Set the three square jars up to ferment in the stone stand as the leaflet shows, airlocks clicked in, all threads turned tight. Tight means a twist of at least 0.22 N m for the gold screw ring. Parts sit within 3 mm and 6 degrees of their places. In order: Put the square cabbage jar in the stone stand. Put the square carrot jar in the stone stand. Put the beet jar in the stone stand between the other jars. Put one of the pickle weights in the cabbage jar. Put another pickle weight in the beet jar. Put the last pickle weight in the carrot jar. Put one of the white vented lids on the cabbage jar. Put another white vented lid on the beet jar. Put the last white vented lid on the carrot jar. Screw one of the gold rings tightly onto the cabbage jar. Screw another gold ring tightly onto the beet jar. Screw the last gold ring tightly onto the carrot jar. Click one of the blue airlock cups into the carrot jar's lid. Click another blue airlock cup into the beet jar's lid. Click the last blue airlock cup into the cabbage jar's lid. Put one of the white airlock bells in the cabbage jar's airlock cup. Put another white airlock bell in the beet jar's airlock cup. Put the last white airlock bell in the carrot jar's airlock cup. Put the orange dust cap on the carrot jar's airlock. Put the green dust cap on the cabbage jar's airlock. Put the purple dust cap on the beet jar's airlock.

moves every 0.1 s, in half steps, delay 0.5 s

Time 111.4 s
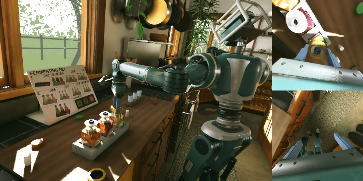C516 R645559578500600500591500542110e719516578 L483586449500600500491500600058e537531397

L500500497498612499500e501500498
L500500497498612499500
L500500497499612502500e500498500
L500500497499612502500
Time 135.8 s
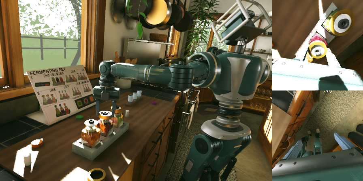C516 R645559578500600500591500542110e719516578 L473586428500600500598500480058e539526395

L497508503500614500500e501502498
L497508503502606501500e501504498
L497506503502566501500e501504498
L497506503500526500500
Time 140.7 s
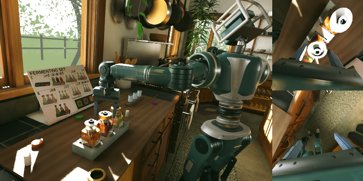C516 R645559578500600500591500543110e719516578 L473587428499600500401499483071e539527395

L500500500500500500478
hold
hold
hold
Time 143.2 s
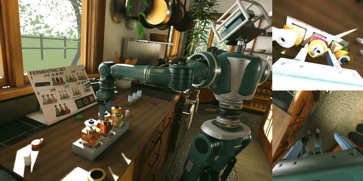C516 R645559577500600500591500542110e719516578 L473587428501600500545500589058e539527395

L496502505502598501500e498504499
L496502505502572501500
L496502505500546503500
L496500505500530503500
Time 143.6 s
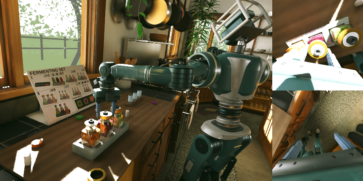C516 R645559577500600500591500543110e719516578 L473587428500600500594500533058e540526395

L496500505502522501500
L496500505502516501500
L497500503502514501500
L499500504502514504500e504508495
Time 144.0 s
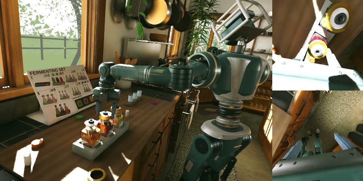C516 R645559577500600500591500542110e719516578 L473588428501600499598499479058e539526395

L499500504500514503500
L496500505502514501500
L497500503502514501500
L496500505502512501500
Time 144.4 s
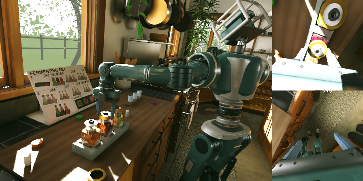C516 R645559577500600500591500542110e719516578 L473588428501600499594499466058e539526396

L496500505500510503500
L500500500500498500500
hold
hold
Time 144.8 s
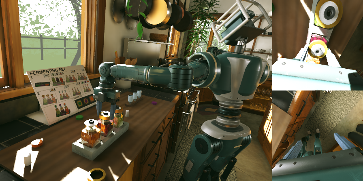C516 R645559578500600500591500542110e719516578 L473588428501600499590499457058e539527395

hold
hold
L499500502500500500514
hold
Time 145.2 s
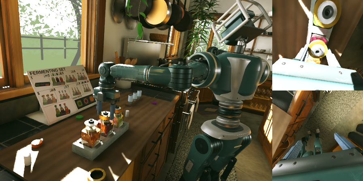C516 R645559578500600500591500542110e719516578 L473588427501600499590499456058e539526396

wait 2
L501486498
L500454500500498503500
L500434484500484503500
L502438452502456501500e522494487
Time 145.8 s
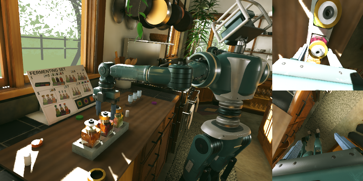C516 R645559578500600500591500542110e719516578 L473588428501600500590499456072e539526396

L505458427502430501500e530496484
L504486422500416500500e529496485
L504506425500412500510e520502489
L503516432500410500500e519502490
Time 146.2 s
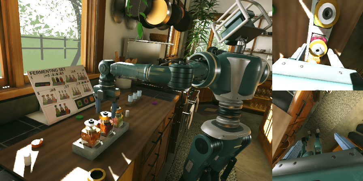C516 R645559578500600500591500542110e719516578 L473581427500600500591500458072e540524395

L504520434500410500500e518502492
L502520436500410500500e514508493
L502520436500412500500e512508495
L502520436499412502500e512506495
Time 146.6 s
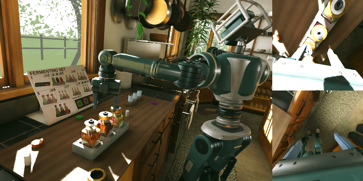C516 R645559577500600500591500542110e719516578 L474574412500600500599500510072e546524392

L504520434499410502500e510508495
L504524434500410500500e506508500
L503534432500410500500e500510500
L503548426500412500500e495520503
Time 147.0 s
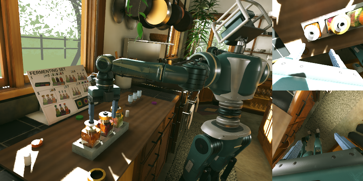C516 R645559578500600500591500542110e719516578 L475578398500600500571500571082e549525390

L505564427500422500500e488532505
L503582439499440502500e488540508
L500584457499460502500e485540511
L498570477497482500500e482534511
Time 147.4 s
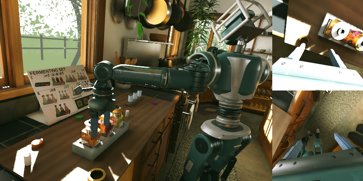C516 R645559578500600500591500542110e719516578 L476584384500600500511500599082e550527390

L499548492497494500500
hold
L501504498
hold
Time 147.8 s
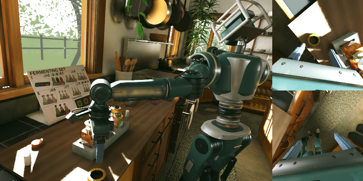C516 R645559578500600500591500542110e719516578 L477599370499600500459499591082e547535392

hold
hold
hold
hold
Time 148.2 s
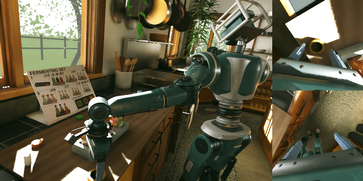C516 R645559578500600500591500542110e719516578 L477608368500600500454500589082e546538393

L504518501501500498500
L507534501
L504536501
L503528500500500500467
L500516500
hold
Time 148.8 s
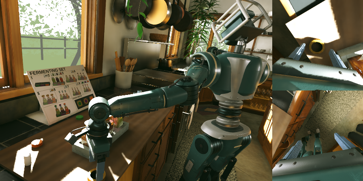C516 R645559578500600500591500542110e719516578 L477609368500600500454500589082e546539393

hold
hold
hold
L500494500
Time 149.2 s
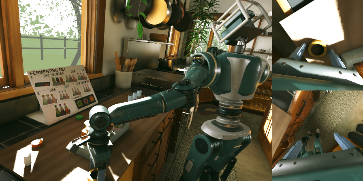C516 R645559578500600500591500542110e719516578 L478615368500600500454500589070e545542394

L500466503500498500500
L499432507500494500500
L494402519500480500500e512454486
L488390532503462500500e505452491
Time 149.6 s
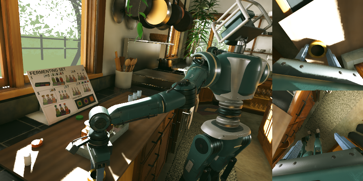C516 R645559578500600500591500542110e719516578 L478615368500600500454500589058e545542394

L481398547501438498500e496458499
L477416557501418498500
L476438558500408500500
L477454557500406500500
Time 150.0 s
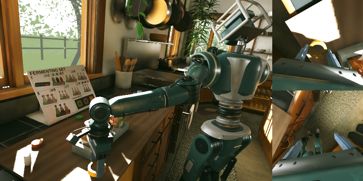C516 R645559577500600500591500542110e719516578 L477602370500600500448500585058e548535391

L479464555500406500500
L478472553501406498500e482494511
L478476553501406498500
L477482554502408501500
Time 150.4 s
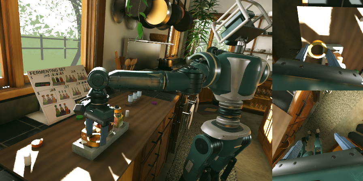C516 R645559578500600500591500542110e719516578 L472583381500600500411500545058e546527392

L477492557500412500500
L479502558500420500500
L482522545500442500500e481508513
L489538528500466500500e485518508
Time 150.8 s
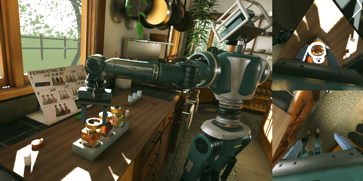C516 R645559578500600500591500542110e719515578 L468576392500600500403500476058e542524394

L495528512
L497508503502496501500
L500500500
hold
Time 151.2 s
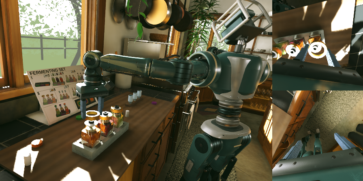C516 R645559578500600500591500542110e719516578 L463577404500600500431500428058e537523397

hold
hold
hold
L504502498508500509500
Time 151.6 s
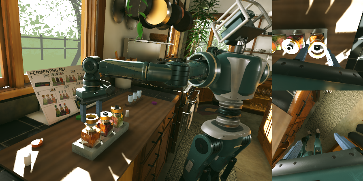C516 R645559578500600500591500542110e719516578 L462580405500600501436500423058e537525397

L508506497516500519500
L508508497519500524500
L504508498519500524500
L501510498514500515500
L499508502
L496506505
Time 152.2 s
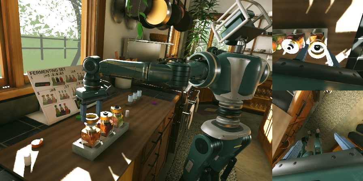C516 R645559578500600500591500542110e719516578 L463581405495600504436500423058e541526394

L495502503498500499500
L495500503497500497500
L495502503494500495500
L497504503489500488500
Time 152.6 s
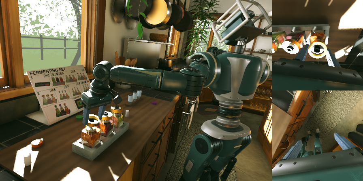C516 R645559578500600500591500542110e719516578 L464583405482597515436500423058e548530391

L497504503484500481500
L496506502484500481500e459488523
L497506503486500485500
L500506500491500489500
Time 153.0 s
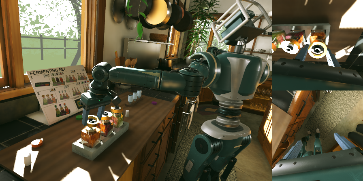C516 R645559578500600500591500542110e719516578 L463583405483598514436500423058e546529392

L503504497492500493500
L503502497497500497500
hold
hold
